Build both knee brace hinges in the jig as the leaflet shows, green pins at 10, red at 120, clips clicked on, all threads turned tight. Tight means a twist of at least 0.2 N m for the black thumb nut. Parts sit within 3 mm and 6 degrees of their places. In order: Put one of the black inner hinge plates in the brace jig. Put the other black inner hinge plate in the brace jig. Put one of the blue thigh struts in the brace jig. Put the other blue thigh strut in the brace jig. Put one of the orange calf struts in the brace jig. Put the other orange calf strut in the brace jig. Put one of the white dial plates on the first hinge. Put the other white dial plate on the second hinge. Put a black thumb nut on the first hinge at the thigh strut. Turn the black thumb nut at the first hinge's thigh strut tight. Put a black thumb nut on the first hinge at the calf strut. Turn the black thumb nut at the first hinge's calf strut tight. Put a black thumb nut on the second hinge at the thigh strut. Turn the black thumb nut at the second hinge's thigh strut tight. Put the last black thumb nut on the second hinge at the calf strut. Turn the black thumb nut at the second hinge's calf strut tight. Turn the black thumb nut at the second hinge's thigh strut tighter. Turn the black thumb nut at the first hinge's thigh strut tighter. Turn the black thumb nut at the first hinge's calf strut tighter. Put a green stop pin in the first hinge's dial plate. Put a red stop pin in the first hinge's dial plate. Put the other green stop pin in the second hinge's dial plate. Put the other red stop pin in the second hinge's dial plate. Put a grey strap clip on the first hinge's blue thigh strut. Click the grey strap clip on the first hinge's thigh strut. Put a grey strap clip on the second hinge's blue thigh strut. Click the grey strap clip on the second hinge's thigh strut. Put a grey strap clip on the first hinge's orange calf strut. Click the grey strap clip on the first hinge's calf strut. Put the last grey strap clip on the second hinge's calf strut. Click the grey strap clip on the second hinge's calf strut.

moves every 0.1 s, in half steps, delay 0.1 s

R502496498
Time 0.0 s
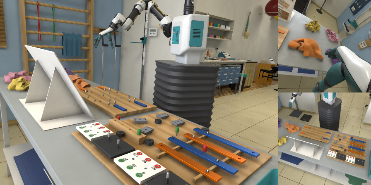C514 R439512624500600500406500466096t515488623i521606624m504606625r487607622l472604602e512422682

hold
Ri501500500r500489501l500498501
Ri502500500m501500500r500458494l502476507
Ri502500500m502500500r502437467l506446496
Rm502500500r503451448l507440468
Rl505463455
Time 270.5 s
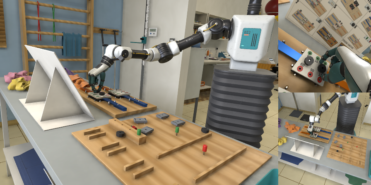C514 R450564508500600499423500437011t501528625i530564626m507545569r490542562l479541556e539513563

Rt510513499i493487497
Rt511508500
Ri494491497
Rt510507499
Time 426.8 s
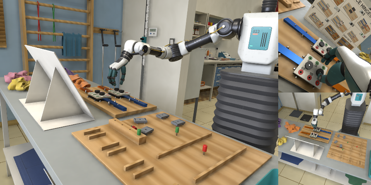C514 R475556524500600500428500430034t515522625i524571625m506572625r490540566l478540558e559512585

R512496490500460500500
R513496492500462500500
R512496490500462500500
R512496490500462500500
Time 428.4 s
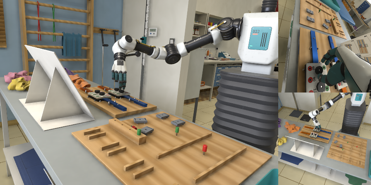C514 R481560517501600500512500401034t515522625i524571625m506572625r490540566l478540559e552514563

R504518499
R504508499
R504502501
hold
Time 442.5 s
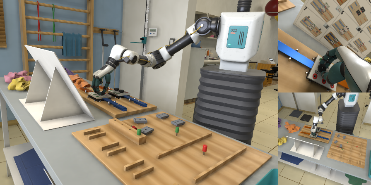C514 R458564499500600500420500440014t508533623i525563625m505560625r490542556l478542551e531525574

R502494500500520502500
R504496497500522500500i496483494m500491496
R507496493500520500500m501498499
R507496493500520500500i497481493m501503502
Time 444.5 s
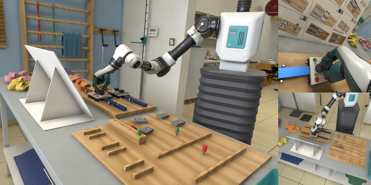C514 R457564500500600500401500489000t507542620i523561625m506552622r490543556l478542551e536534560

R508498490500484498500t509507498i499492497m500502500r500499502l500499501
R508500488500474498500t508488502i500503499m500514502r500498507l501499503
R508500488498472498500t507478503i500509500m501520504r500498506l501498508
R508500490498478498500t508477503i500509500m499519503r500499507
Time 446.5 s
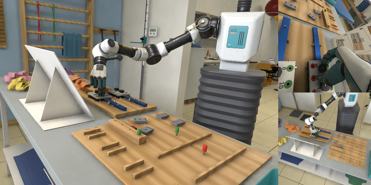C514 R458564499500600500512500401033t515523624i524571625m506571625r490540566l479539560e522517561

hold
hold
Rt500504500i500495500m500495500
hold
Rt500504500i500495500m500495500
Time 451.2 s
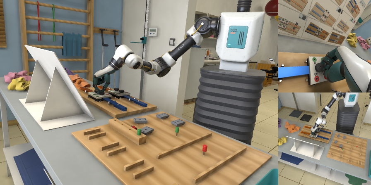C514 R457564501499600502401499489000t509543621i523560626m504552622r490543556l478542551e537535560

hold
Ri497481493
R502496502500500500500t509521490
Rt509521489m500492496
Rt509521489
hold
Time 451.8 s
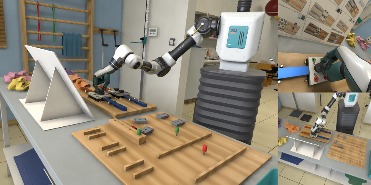C514 R457564501498600502401498490000t510543621i525559626m504551622r490543556l478542551e537535561

R504498499t509520489m501494497
R505498495498492498500t509517490i496483493m501496497l500500501
R510500488497480494500t507503497i498494497m501506501r499500503l501498502
R511500484497472494500t506484502i499507499m501519504r500499504l500499504
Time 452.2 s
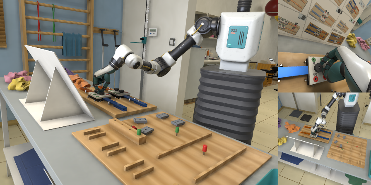C514 R457564501498600502401498487000t510542620i525559626m504550622r490543556l478542551e537534561

R511498484497472496500t506477503i500512499m499522505r500498508l500498505
R510496488498480498500t507477504i500510499m501520503
Rt507485502i499507499m501508500l500500502
R502496500500478500500t501497501i499502500m502501500r500500502l501500502
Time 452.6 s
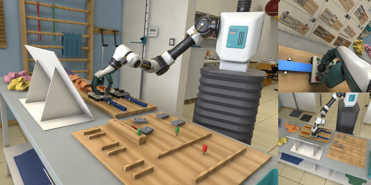C514 R458564499500600501404500472040t517518624i524572625m505574626r490541564l478539557e535533565

R500498502500444500500t499503500i500499500
R501496504500416500500t498505500m501498500r500499501l500500502
R500494502498408500500i500499500l500500502
R502494500498408500500
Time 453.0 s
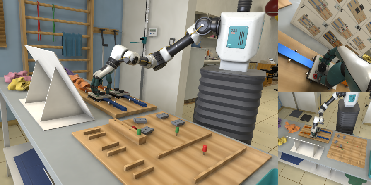C514 R458564499500600501422501437036t516521624i524571625m506573626r490540566l478540559e532527572

R502496500498414500500
R502494500500418498500t500501500
R502496500500418498500m500499499
R502494500500416498500
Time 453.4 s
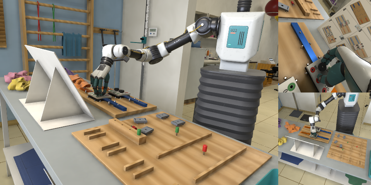C514 R458564499500600501470501404035t516522624i524571625m506572626r490540566l478539560e526518574

R504496497498424500500t499501501
R504494497498452500500
hold
R505496503500498500500
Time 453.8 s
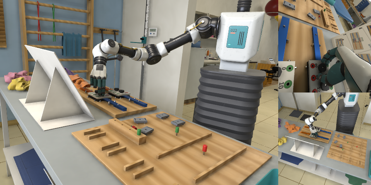C514 R458564499500600500512500401034t515522625i524571625m506571625r490540566l478539560e522517561

hold
R502496502
hold
Rt500504499i500499500m500498500
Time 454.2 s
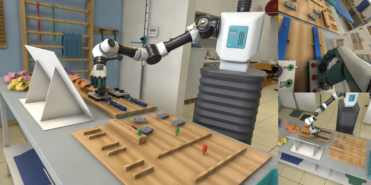C514 R458564499500600500512500401033t515523625i524571625m506571625r490540566l478539560e522516561

Rt500506499i500496500m500496500
Rm500496500
Rt500503500i500496500m500496500
Rt500503500i500496500m500496500
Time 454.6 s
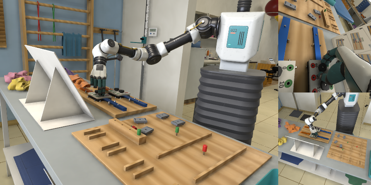C514 R458564499500600500512500401024t515528624i524567625m506567625r490540566l478539560e522516561

Ri500498500m500496500
Rt500501500i500499500m500499500
Rt501512496i499494498m500495497r500501498l501500498
Rt502523491i498488496m500489495r500500497
Rt503528489i498486495m499486494r500500497l501500497
Rr500500497
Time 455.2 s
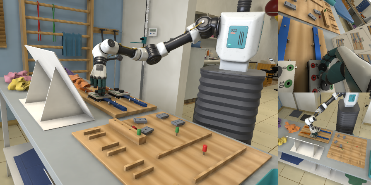C514 R458565499500600500512500401019t515532623i524565625m506565625r490540564l479539558e522517561

R502494502500516502500t502522493i498488497m499488496r500500497l500500498
R502494502500536502500t501518494i498490497m500491496r500500497l500500498
R504496501500552500500m501491497r500500497l500500498
R502496502500556500500l500501498
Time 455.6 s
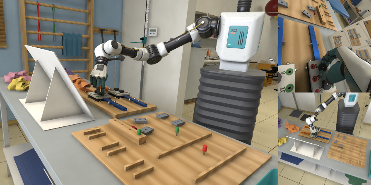C514 R458564499500600501497500400018t514532623i524565625m505564625r490540560l479540555e523517565

R502496500500558500500t505520493i498489497m500490496r500501497l500501498
R502496500500556500500t508523491i498488496m499488494l500501498
R500494500498548502500t510526490i497487496m499486494l500501498
R500494500498534502500t512526490r499501499
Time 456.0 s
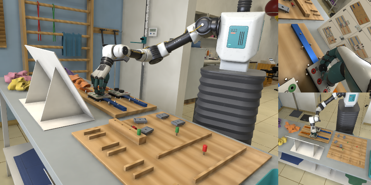C514 R458565499500600500460500408016t508533623i525563625m506564624r490541557l478541552e526518574

R502494500500524500500t513526489l500501499
R504494499500520500500m500489495r500502499
R504496499500520500500
R504496499500520500500
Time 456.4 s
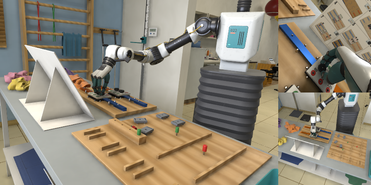C514 R458564499500600500445500416015t509533623i524563625m506563624r490542556l478542551e528519577

R504494499500520500500t514526489i497486495
R502494500500520500500
R502494500502520502500t515525489
R504494499502520502500
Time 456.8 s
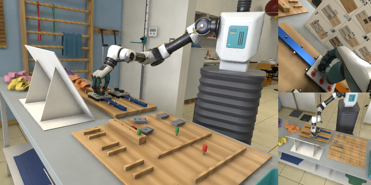C514 R458565499500600500433500425013t509534622i525564625m506560623r490543556l478542551e529521576

R504494499500520500500t516525489i496484494m499492496
R504494499500520500500
R504494499500530500500t518525489
R504494499500544500500
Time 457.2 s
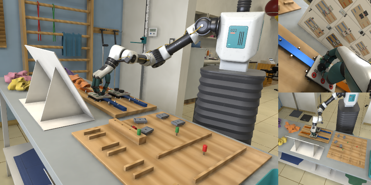C514 R458565500500600500425500434012t510535622i524565625m505558622r490543556l478542551e530523575

R507494495500544500500i498482493m500499500
R508494490500532500500m500502502
R506494491500524500500t516521491m500499500
R506494491500520500500
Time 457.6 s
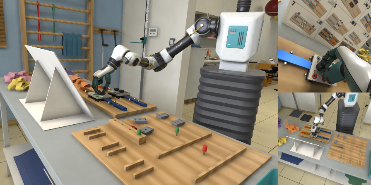C514 R457565500500600500411500455008t511537622i525564625m505555622r490543556l478542551e533528571

R506494491500518500500
R506494491500518500500t518521490
R506494491498530500500t508524490i496483495m500495499
R506496491498544498500
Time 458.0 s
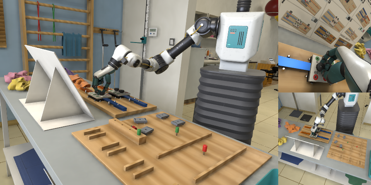C514 R458565500499600501405500468005t510538621i525564625m505553620r490543556l478542551e535531567

R506496491500538498500
R505496493500520500500t511522491i496482494m500495498
R505498493500506500500
hold
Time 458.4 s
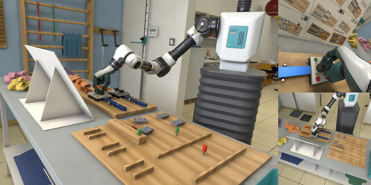C514 R457564500499600500401499488000t505545619i523563625m505551621r490543556l478542551e537535560

Rt512519492i498482494m500494497
R502496500500500500500m500493497
Ri498481494
Rt512520491m500492496
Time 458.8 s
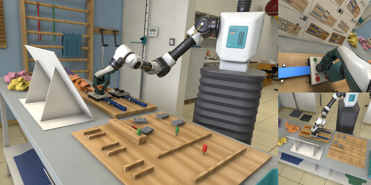C514 R457564500499600500401499489000t506545620i524562626m506553623r490543556l478542551e537535560

R505498495i496482493m499491495
Rt511521491i495481493m499490495
R507498493500492498500t511519492i496483494m499491496
R508498490500480498500t510505499i499493497m500501499r500498502l501498502
R510498488500472498500t508486502i500505499m500513501r500498507l501498506
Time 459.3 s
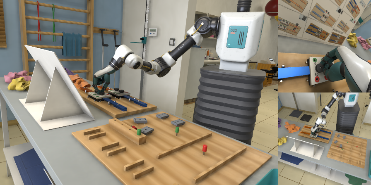C514 R457564500499600501401499487000t506544621i524561626m506554624r490543556l478542551e536534562

R510500488500472498500t507479503i500509499m500517502r500499505l501498507
R508498488500480498500t508477503i500509499r500499503l500499505
R507498493500488498500t511483502i500506500r500500502
R502498500500478500500t504495501i500502500l500500502
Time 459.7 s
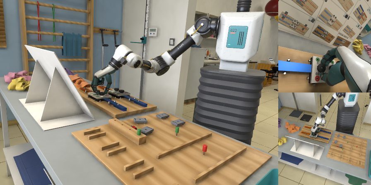C514 R458564499500600500404500473030t512525624i524569625m506570626r490541562l479539558e536533564

R500500502500444500500t500502500r500500502
R501498504500416500500t498504500i500499500r500500502
R501494504500408498500r500500502
R502494502498410498500
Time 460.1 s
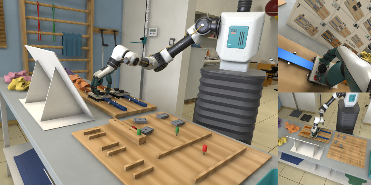C514 R458565499500600501418500443035t516521624i524572625m506571626r491540564l479539560e532527572

R502494500498414500500t500501500
R502496500498416500500
R502496500500416500500
R502496500500416498500
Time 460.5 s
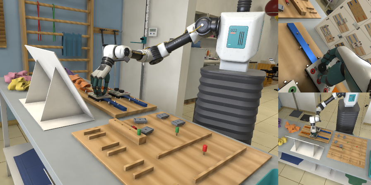C514 R458565499499600501464501407034t515522624i524571625m506571626r490541565l479539560e526518574

R504494497498424500500
R506494497498452500500
hold
R504496501
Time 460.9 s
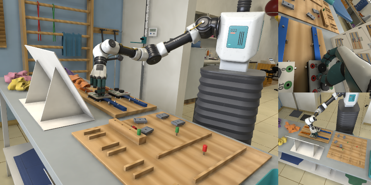C514 R458564499500600499512500401034t515523624i524571625m506571626r490541565l479539560e522517561

hold
R502496500500500500500
hold
hold
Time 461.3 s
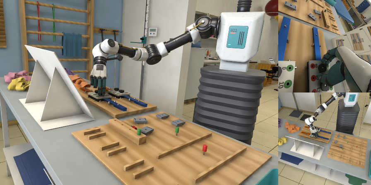C514 R458564499500600500513500401034t515523624i524571625m506571626r490541565l479539560e522517560

Rt500502500i500499500m501497499
Rt500504500i500496500m501494499
Rt500504500
Rt500504500i500496500m500495500
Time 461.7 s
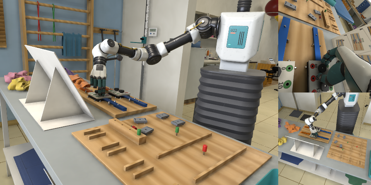C514 R458564498500600500513500401030t515524624i524570625m507568625r490541565l479539560e522517560

Rt500504500i500496500m500496500
Ri500496500m500496500
Rt500499500i500496500m500501500
Rt500503499i499500500m499499499
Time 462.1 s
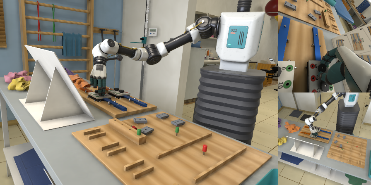C514 R458564498500600500513500401023t515527624i524564625m507564625r490541565l479539560e522517560

Rt501515496i499495498m499493497r500500499l500500498
Rt502524493i498491497m499489496r500500497
Rt502521493i499490497l501500497
R502494502500516500500t501521493m500490496r499500497
R502496502500538500500t501520493i498490497r499500497l501501498
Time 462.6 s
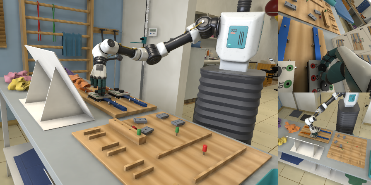C514 R458564499500600500512500401018t516530624i524564625m506563625r491540563l479539557e522517560

R502496502500552500500l500500498
R504494501500556500500t503521493i498490497m500489496r500500497l500500498
R502496500500556502500t505523492i498488496m499487495l500500498
R502494500500558502500t508526490i498488496m499486494r500501497l500501498
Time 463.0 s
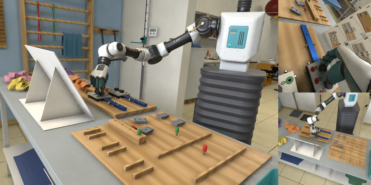C514 R458564499500600500473500404017t510531623i525562625m506563625r490540559l479540554e525518572

R502494500498558500500t510528489i497487496m499485493l500501498
R500494500498558500500t512528489r500501498l500501498
R502496500500548500500t513527489i496486495r500501499
R504494499500534500500t514527489r500501499l500501499
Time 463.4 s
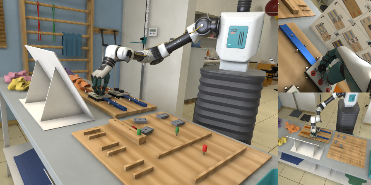C514 R458564499500600499443499418014t509532623i525562625m506560624r490541557l478541552e528519576

R506494499500524500500m500490495r500501499
R506494499500520500500
R506494497500520500500t515526489i497484494m500491496r500501500
R504494497500520500500
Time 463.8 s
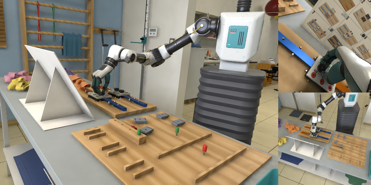C514 R458564499500600499430499428013t508533623i524563625m506559624r490542556l478542551e529522576

R504494497502520500500t517527489
R504494497502520500500
R506494497500520500500t519526489
R506494499500520500500i495483493
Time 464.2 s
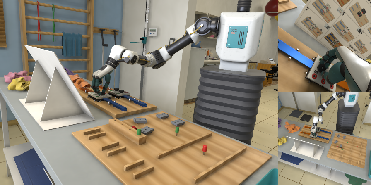C514 R458564499499600500421500438012t508534623i525563625m506558623r490543556l478542551e531525574

R508496497500520498500
R509494492500520498500t517525489m500496499
R508494490500530498500t517525489m500500501
R508494490500544500500
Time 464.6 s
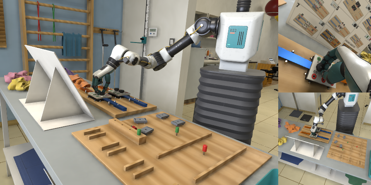C514 R457564500500600500412500452007t510536622i522563625m506552622r490543556l478542551e533528571

R508496490498554498500
R508496490498556498500t519524489i498481492
R508494488500542498500t509525489i499482494m500492496
Rt508523490
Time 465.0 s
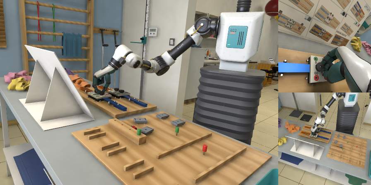C514 R457564501500600500401500485002t510541621i523563625m506552622r490543556l478542551e537534562

R507496484
Ri497482494m499495498
Rt510520492i497481494m499494498
R502498498500500500500
R502498498
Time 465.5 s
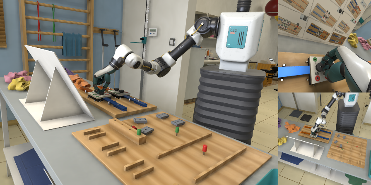C514 R457564500499600501401499488000t508544620i523562626m506550622r490543556l478542551e537535560

Rt510522490i497481493m499491495
Ri497481493
hold
R502496500500500500500
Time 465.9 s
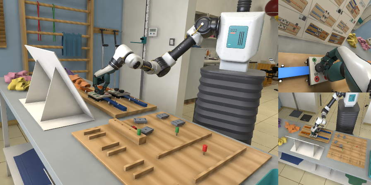C514 R457564501498600501401499489000t509543621i525560626m504551623r490543556l478542551e537534561

Rm501490495
Rm501491495
Rt509523488
Rt509522488
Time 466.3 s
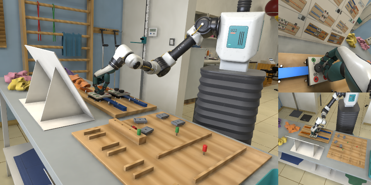C514 R456564501498600501401498490000t510543621i526559626m505550623r490543556l478542551e537534561

Rm500492495
R502496500500500500500t509521488
Rm500493496
Rt509521488m500494496
hold
R506496497500494498500t509519489i495484493m500496497
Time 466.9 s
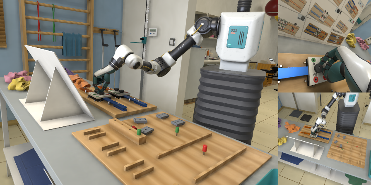C514 R456564501497600502401497490000t510543620i526558626m503550622r490543556l478542551e537534561

R510500486497482494500t506502497i497494497m501503500r500499502l501499502
R517502481497472494500t501477506i500508500m502519505r500498507l500499503
R516500485497472496500t501469507i500515501m500524506r500498506l501497506
R515502491499478496500t501468509i500514501m501520504l501498506
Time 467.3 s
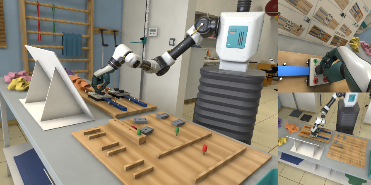C514 R457563499499600500403499478000t517546616i524561625m504560624r490541561l478541554e536533562

R508506499500488498500t500474506m501509501r500500502
R508506501500482498500t500472507i500503500r500500502
R511508502502452498500t500469507m501500499r500500502l500500501
R513510504501420496500t500468507i500499500m501499499r500500502
